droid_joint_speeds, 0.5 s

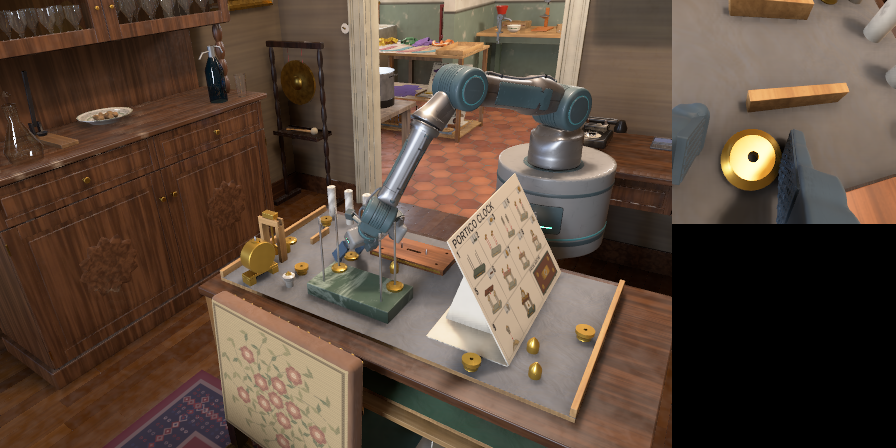R joints 26 68 77 -53 55 -51, 521 -416 31, -35 -56 -75, -89 46 8, 55. Torso joints 299. Base. Camera 1613 336 796, -71 -54 -45, -57 82 -6

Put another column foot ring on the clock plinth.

[0.00, -0.01, 0.02, -0.01, -0.02, 0.02, 0.67, 0.000, 0.000, 0.000, 0.000]
